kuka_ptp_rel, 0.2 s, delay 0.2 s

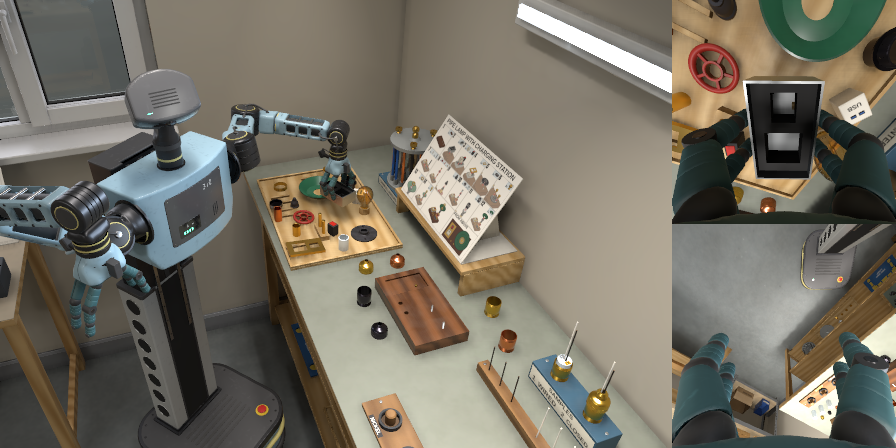R joints 36 135 -9 116 -42 102 102, 270 -388 425, 0 0 -100, 0 100 0, 112, tips 19 -66 131, 19 66 131, -19 66 131, -19 -66 131. L joints 101 133 -105 112 -100 86 55, 182 584 108, 0 0 -100, 27 96 0, 57, tips 19 36 131, 19 -37 131, -19 -37 131, -19 36 131. Torso joints 764. Base. Camera 1021 -824 1175, -41 69 -59, 86 52 0

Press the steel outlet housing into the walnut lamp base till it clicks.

R: PTP_REL {A1 0.09, A2 0.01, A3 -0.02, A4 0.01, A5 0.02, A6 0.05, A7 -0.01}
L: PTP_REL {A1 -0.03, A2 -8.11, A3 -1.46, A4 0.89, A5 0.95, A6 -0.76, A7 -3.37}
L: GRIP(42.4)
